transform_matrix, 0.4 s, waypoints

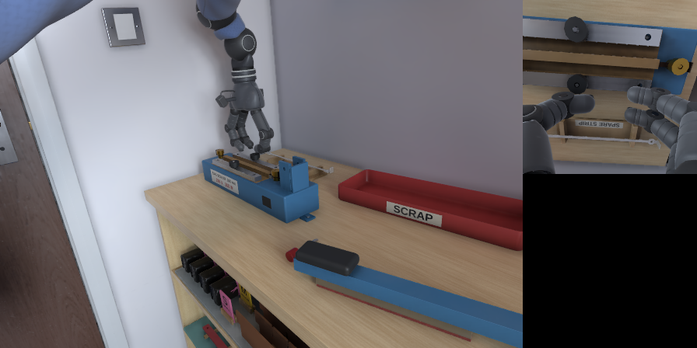R 771 139 85, 0 -1 -100, 5 100 -1, 39, tips 0 -30 158, 15 31 160, -15 31 160. Camera 263 -569 339, 56 75 -35, 77 -62 -10
matrix: -0.999 0.045 -0.005 0.771 0.045 0.999 -0.005 0.139 0.004 -0.006 -1.000 0.085; gripper: 0.039; thumb: 0.000 -0.030 0.158; index: 0.015 0.031 0.160; middle: -0.015 0.031 0.160

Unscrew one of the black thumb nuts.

matrix: -0.999 0.054 -0.001 0.734 0.054 0.999 0.002 0.104 0.001 0.001 -1.000 0.084; gripper: 0.040; thumb: 0.000 -0.031 0.159
